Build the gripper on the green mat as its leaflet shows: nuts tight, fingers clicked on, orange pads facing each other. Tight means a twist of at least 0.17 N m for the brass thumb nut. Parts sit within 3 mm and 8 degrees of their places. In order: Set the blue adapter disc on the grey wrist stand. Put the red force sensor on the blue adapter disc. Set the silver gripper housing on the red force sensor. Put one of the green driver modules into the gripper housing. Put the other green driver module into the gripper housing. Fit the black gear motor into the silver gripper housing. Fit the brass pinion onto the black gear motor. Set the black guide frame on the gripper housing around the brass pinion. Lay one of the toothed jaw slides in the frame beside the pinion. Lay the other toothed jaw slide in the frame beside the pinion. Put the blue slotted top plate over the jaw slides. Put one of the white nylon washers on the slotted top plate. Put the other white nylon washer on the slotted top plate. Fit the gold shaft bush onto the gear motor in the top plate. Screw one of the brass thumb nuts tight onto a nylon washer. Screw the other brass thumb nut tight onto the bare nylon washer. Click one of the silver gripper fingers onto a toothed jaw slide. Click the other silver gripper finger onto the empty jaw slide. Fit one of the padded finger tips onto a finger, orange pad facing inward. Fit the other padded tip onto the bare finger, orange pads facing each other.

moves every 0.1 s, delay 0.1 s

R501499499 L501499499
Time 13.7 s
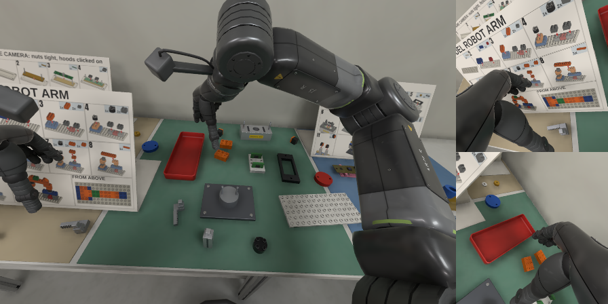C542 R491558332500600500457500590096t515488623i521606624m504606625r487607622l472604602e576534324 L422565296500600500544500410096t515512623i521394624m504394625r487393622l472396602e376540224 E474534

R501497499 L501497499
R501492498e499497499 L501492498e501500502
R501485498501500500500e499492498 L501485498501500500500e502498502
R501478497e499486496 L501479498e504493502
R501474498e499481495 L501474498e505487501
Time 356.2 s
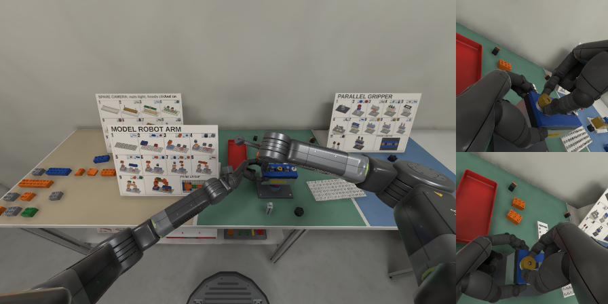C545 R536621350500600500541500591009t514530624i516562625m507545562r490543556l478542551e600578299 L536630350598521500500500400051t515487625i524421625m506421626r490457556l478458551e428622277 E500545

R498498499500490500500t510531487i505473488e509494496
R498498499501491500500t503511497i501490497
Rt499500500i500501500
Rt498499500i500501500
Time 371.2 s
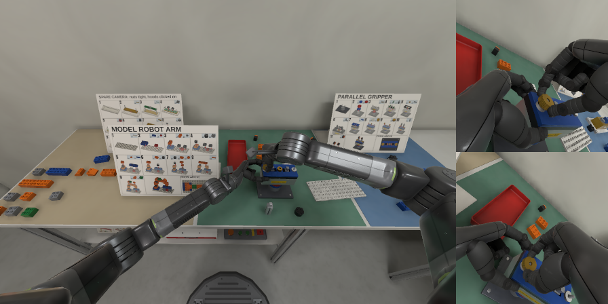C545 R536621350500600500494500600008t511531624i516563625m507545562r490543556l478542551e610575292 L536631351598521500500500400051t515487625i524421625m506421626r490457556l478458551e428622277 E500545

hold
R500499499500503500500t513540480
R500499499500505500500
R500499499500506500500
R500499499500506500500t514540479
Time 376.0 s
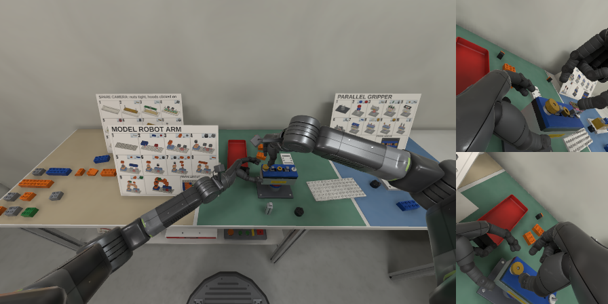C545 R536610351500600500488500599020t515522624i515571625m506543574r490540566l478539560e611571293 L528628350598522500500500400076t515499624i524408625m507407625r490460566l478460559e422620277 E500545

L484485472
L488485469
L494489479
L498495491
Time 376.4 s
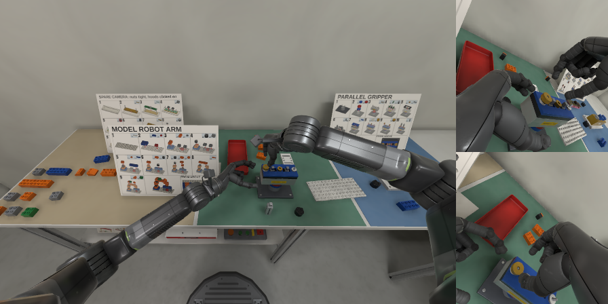C545 R536610351500600500488500599020t515522624i515571625m506543574r490540566l478539560e611571293 L523623341598521500500500400076t515499624i524408625m507407625r490460566l479461560e415622269 E500545

hold
hold
hold
hold
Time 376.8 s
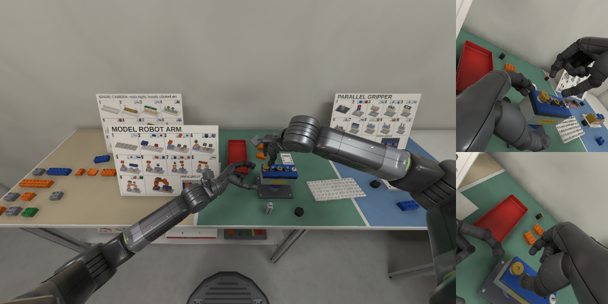C545 R536610351500600500488500599020t515522624i515571625m506543574r490540566l478539560e611571293 L523623340598521500500500400076t515499624i524408625m507407625r490460566l479461560e414623268 E500545

hold
Rt500496501i500506501m500500505
Rt500485502i502515502m499507525
Rt500474501i505526501m498531545
Rt500471498i508527498m499557543
Rt500480497i506518497m501556525
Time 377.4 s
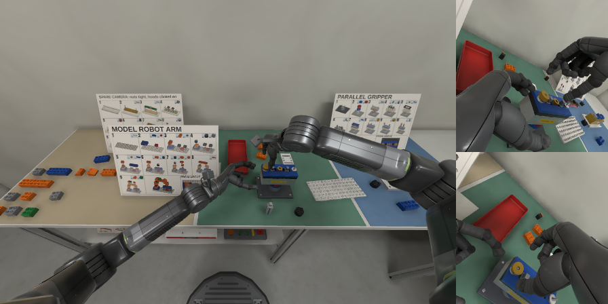C545 R536610351500600500488500599046t515508626i517588627m505550601r490540566l478539560e611571293 L523623340598521500500500400076t515499624i524408625m507407625r490460566l479461560e414623268 E500545

Rt500490497m501532505
Rm502513500
hold
R500496499t500504501i501497501m500496500 L499496499
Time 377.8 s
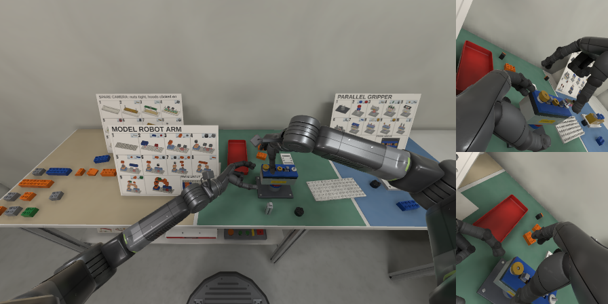C545 R536610351500600500488500599096t515488623i523605624m506604625r490540566l478539560e611571293 L523623340598521500500500400076t515499624i524408625m507407625r490460566l479461560e414623268 E500545

R502486500t500510501i501491501m500489500 L498483499
R507478501t500515501i500489501m500489500e504487499 L493470498500500502500
R521484503500501500500t500514501i500489500m500488500e513488490 L479463496500500507500
R535496506500502500500t500512500i500490500m500488500e520493481 L464464494500500513500e461470514
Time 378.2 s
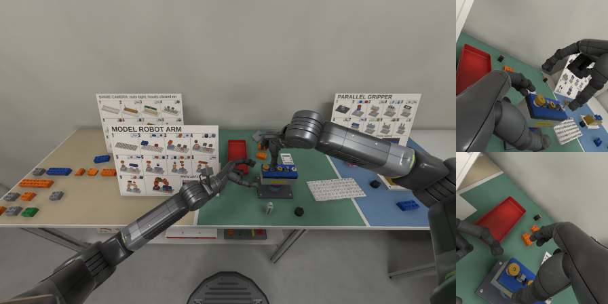C545 R537606351500600501488499599083t515498624i524596626m506596625r490540566l478539560e612569293 L522617340598522500500500400076t515499624i524408625m507407625r490460566l479461560e413622269 E500545

R545506508500502500500t500513500i500490500m500488500 L452467493500500516500
R548508509500502500500t500512500i500489500m500488500 L448470492501501518500
R549510509500502499500t500511500i500490500m500488500 L446473491500501519500
R549510509500502499500t500508500i500489500m500495500 L445473491500501519500
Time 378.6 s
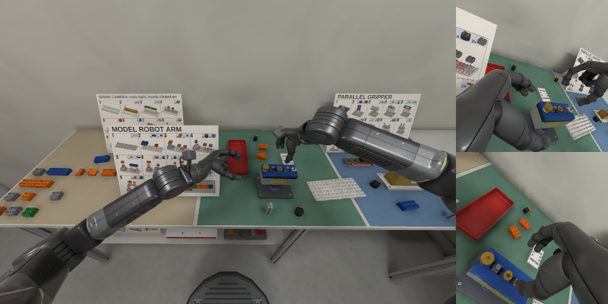C545 R553607354500600500490500599054t515514625i524584626m506582626r490540566l478539560e620567284 L505605337591541500501500400076t515499624i524408625m507407625r490460566l479461560e397608273 E500545

R546510508500502500500t500502500i500495500m500495500 L445474492500500519500
R543509507500502500500t500502500i500495500 L446474492500500519500
R537507506500502500500t501508498i500494498m500493498r500500499l501500499 L446474492500501520500
R529505505t500501500i500498500m500499500r500501500l501500500 L446474492500501520500
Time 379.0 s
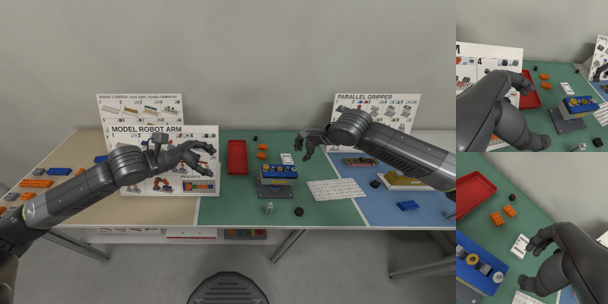C545 R572611358500600500493500600039t515520625i524574626m506573626r490540566l478539560e627567275 L483596334578563501501500400076t515499624i524408625m507407625r490460566l479461560e380588271 E500545

R516503503r500500501 L446474492500501519500
Rr500500501 L446474492500501519500
Rt500499500 L447474492500501519500
L446474493500500519500
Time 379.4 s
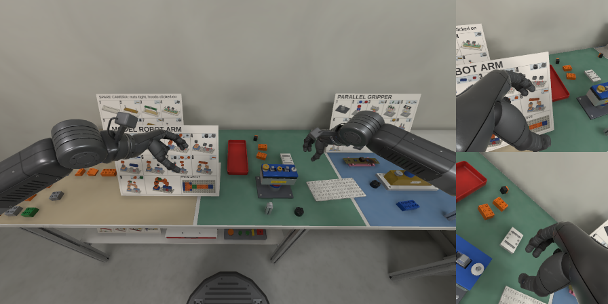C545 R580613360500600500494500600036t515521624i524572626m506572625r490540567l479539559e628566272 L462587331559581500500500400076t515499624i524408625m507407625r490460566l479461560e370571264 E500545

L447474493500500519500
L447475493500500519500
R500499499 L447475492500500520500
L448476492499500519500
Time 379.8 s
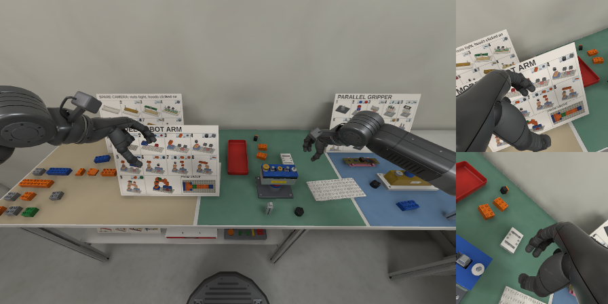C545 R580613360500600500494500600036t515522624i524572626m506572625r490540567l479539560e629566272 L440578328536593501500501400076t515499624i524408625m507407625r490460566l479461560e366561256 E500545

L449476493499501519500
L452478493500501518500
L458481494500500516500
L468485495500500512500
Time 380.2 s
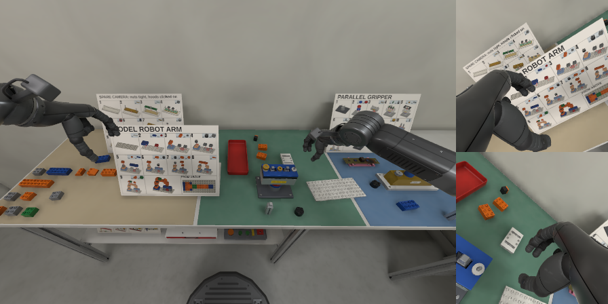C545 R580613360500600500494500600036t515522624i524572626m506572625r490540567l479539560e629566272 L419569325511599500499500400076t515499624i524408625m507407625r490460566l479461560e364557250 E500545

L482491498500500507500
hold
L500499500
hold
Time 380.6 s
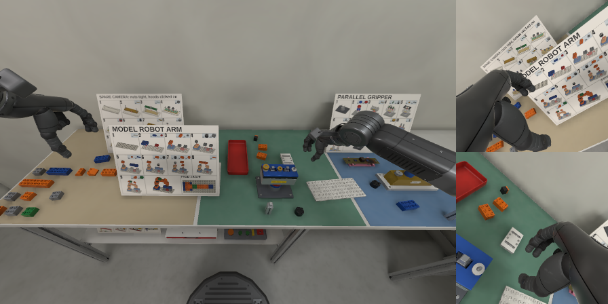C545 R580613360500600500494500600036t515522624i524572626m506572625r490540567l479539560e629566272 L410565324500600500500500400076t515499624i524408625m507407625r490460566l479461560e364555249 E500545

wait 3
R501499500 L501500500
hold
hold
R500499500
L501499499
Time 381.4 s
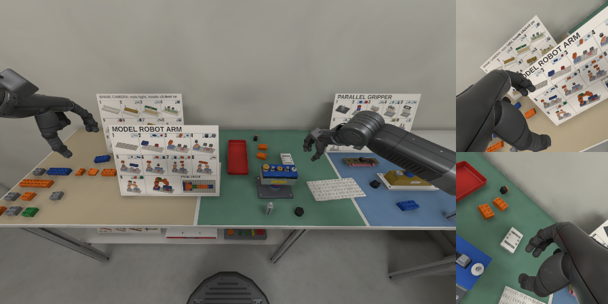C545 R580613360500600500494500600036t515522624i524572626m506572625r490540567l479539560e629566272 L410565324500600500500500400076t515499624i524408625m507407625r490460566l479461560e364555249 E500545

hold
B500498500
B500492500
B500484500
B500476500
B500469500
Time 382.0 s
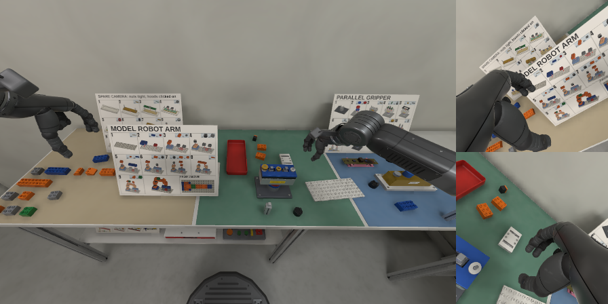C545 R580612360501600500494500600036t515522624i524572626m506572625r490540567l479539560e630566272 L411566324501600500500500400076t515499624i524408625m507407625r490460566l479461560e366555249 E500545

B500461500
L502499500 B499455500
B499450499
B500445499
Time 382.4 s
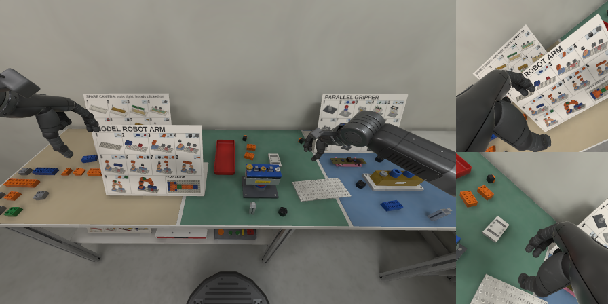C545 R581613360500600500494500600036t515522624i524572626m506572625r490540567l479539560e629566272 L411565324500600500500500400076t515499624i524408625m507407625r490460566l479461560e365555249 E500545

B500440500
B500437500
B499436500
B499434499
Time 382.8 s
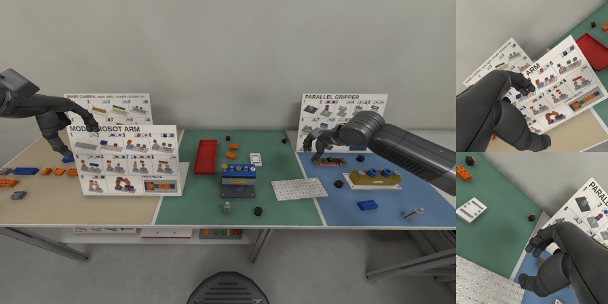C545 R580612360500600500494500600036t515522624i524572626m506572625r490540567l479539560e629566272 L410565324500600500500500400076t515499624i524408625m507407625r490460566l479461560e365555249 E500545

B499433499
B500435500
B500436500
B500440500
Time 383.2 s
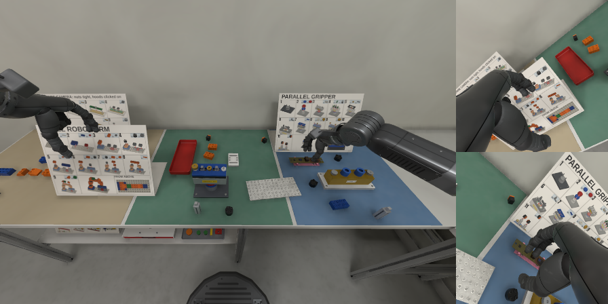C545 R580612360500600500494500600036t515522624i524572626m506572625r490540567l479539560e628566272 L410565324500600500500500400076t515499624i524408625m507407625r490460566l479461560e364555249 E500545

B499443499
B500448500
B500454500
B500460500
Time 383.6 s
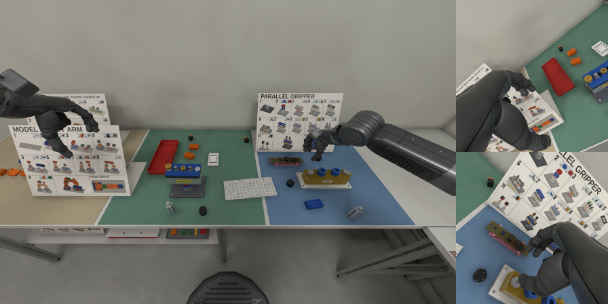C545 R580613360500600500494500600036t515522624i524572626m506572625r490540567l479539560e628566272 L410565324500600500500500400076t515499624i524408625m507407625r490460566l479461560e364555249 E500545

B499467499
B500474500
B500482500
B500490500
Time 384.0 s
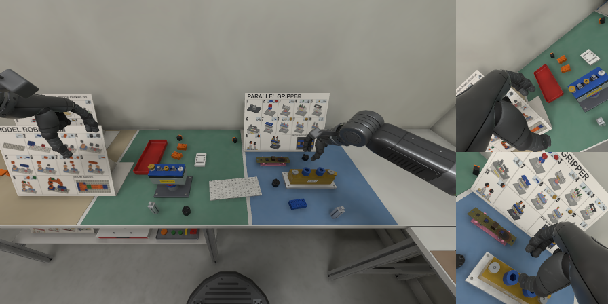C545 R579613360500600500494500600036t515522624i524572626m506572625r490540567l479539560e627566272 L410565324500600500500500400076t515499624i524408625m507407625r490460566l479461560e363555249 E500545

hold
hold
hold
hold
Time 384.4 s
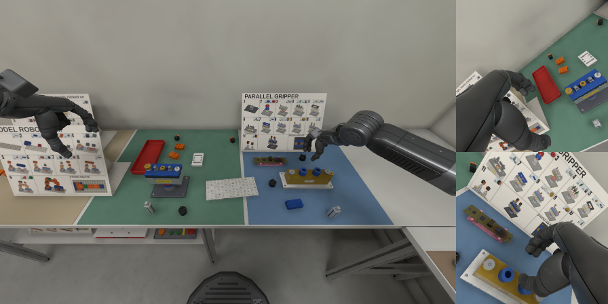C545 R579613360500600500494500600036t515522624i524572626m506572625r490540567l479539560e628566272 L410565324500600500500500400076t515499624i524408625m507407625r490460566l479461560e364555249 E500545

hold
R514505502
R526511505
R538517507
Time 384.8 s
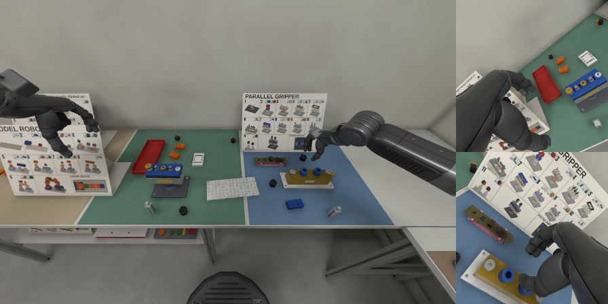C545 R581613360500600500494500600036t515522624i524572626m506572625r490540567l479539560e629567272 L410565324500600500500500400076t515499624i524408625m507407625r490460566l479461560e364555249 E500545

R544521508
R548523508
R550523509
R551522510
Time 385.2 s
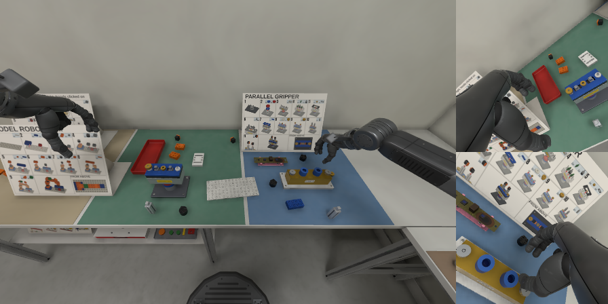C545 R597621364500600500494500600036t515521624i524572626m506572625r490540567l479539560e631568268 L410565324500600500500500400076t515499624i524408625m507407625r490460566l479461560e364555249 E500545

R550524509
R544528508
R536532507
R523533505
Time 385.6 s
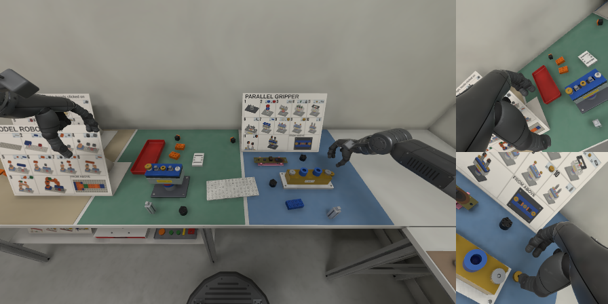C545 R616631367500600500494500600036t515521624i524572626m506572625r490540567l479539560e630570267 L410565324500600500500500400076t515499624i524408625m507407625r490460566l479461560e364555249 E500545

R511530502e495509506
R503519500
R501507500
hold
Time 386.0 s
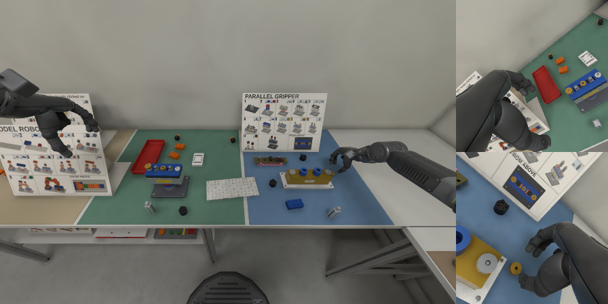C545 R623643369500600500494500600036t515521624i524572626m506572625r490540567l479539560e628574270 L410565324500600500500500400076t515499624i524408625m507407625r490460566l479461560e364555249 E500545

hold
hold
R499508499
R499517499
R499522499
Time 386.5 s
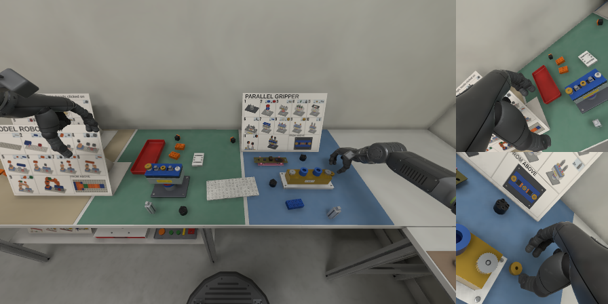C545 R623644369500600500494500600036t515521624i524572626m506572625r490540567l479539560e628574270 L410565324500600500500500400076t515499624i524408625m507407625r490460566l479461560e364555249 E500545

R500521499t500503500i500496500m500497500
R499516499t500505500i500494500m500495500
R500511499i500493500m500495500
R500505500t500504500i500493500m500494500
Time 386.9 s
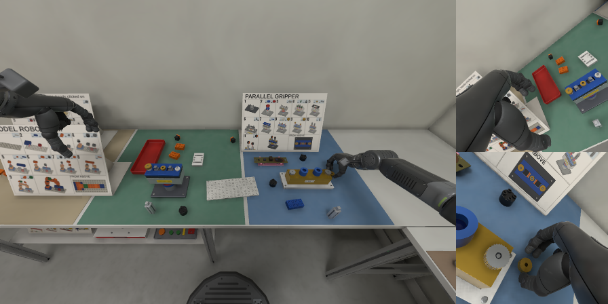C545 R623652368500600500494500600031t515524624i524569626m506570626r490540567l479539560e626578271 L410565324500600500500500400076t515499624i524408625m507407625r490460566l479461560e364555249 E500545

Rt500504500i500493500m500494500
Rt500504500i500493500m500494500
R500500499t500499500i500498499m500494500
Rm500494500
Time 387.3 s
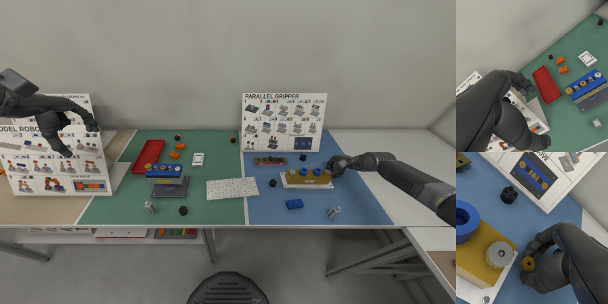C545 R623654369500600500494500600020t515527625i524562626m506563626r490540567l479539560e625579272 L410565324500600500500500400076t515499624i524408625m507407625r490460566l479461560e364555249 E500545

R500500499t500505499i499495499m500499499r500500499
Rt501512498i499493499m500499499r500500498l500500498
Rr500500497
Rt501512497i499493498m500497498r500500497l500500497
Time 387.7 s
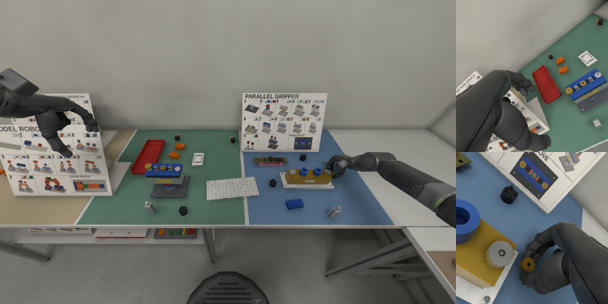C545 R623654369500600500494500600019t515527625i524560626m506560625r490540566l479539559e625579272 L410565324500600500500500400076t515499624i524408625m507407625r490460566l479461560e364555249 E500545

R500496500t501512497m500496498r500500497
R500490500i498492497r500500497l501500498
R500481500r500500497l501501498
R500472500r500500497l500501498
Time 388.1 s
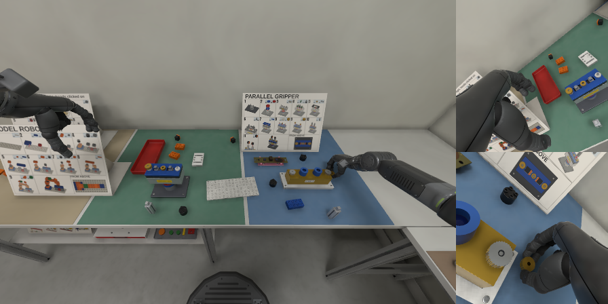C545 R623653368500600500494500600017t515528624i524560626m507561625r490540562l479540556e626578271 L410565324500600500500500400076t515499624i524408625m507407625r490460566l479461560e364555249 E500545

R499464500r500500497l500500498
R497457500t502513496i499491497l500500498
R486458499m499495498r500501498l500500498
R468466498l500501498e504487499
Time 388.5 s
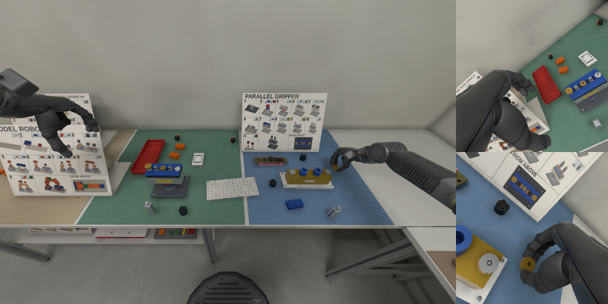C545 R622640369500600500494500600017t515528624i524560626m507561625r491540559l479540553e628573269 L410565324500600500500500400076t515499624i524408625m507407625r490460566l479461560e364555249 E500545

R453477498r499501498e501491502
R444484498t502515496i498490497r499501499e498496506
R442489498l500501499e495500511
R442490498r500502499
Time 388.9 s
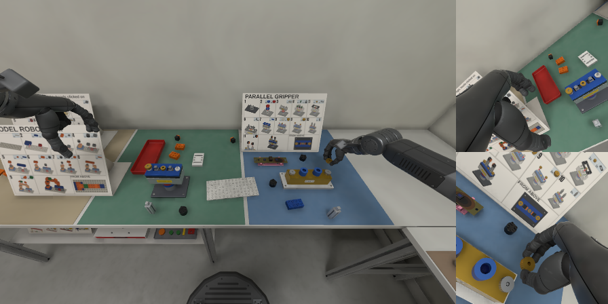C545 R607630368500600500494500600017t515528624i525560626m506560625r490541557l479541551e629570269 L410565324500600500500500400076t515499624i524408625m507407625r490460566l479461560e364555249 E500545

R442489498
R442489498
R445490498
R450491498
